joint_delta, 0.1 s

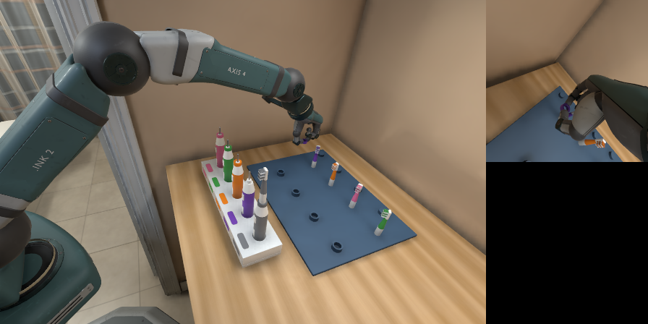R joints 29 42 70 31 0, 693 -329 84, 1 0 -100, 88 -48 1, 5, tips 18 32 106, 18 60 108, 7 44 65. Torso joints 516. Base. Camera 53 -459 485, 70 38 -61, 49 -87 2

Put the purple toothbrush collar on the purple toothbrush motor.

R515405618482499496t500502499i501496498m500500499 B500500500
